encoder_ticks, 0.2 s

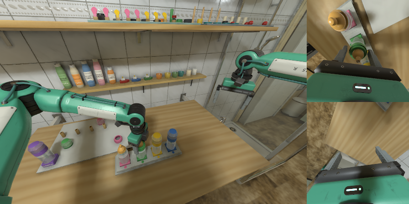R joints 132 54 -122 96 -67 90 -117, 581 -364 1168, 0 0 -100, 47 88 0, 110. L joints 103 30 -107 120 95 -76 -22, 457 79 983, 0 0 -100, 94 -33 0, 66. Torso joints 648. Base. Camera 144 1 1459, 83 2 -55, 3 -100 0
3546,2660,655,3140,1289,3077,722,110,3223,2394,830,3415,3125,1187,1798,66,648,0,0,2048

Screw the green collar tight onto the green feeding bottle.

3546,2660,655,3140,1289,3077,722,110,3223,2392,831,3414,3126,1186,1798,41,648,0,0,2048
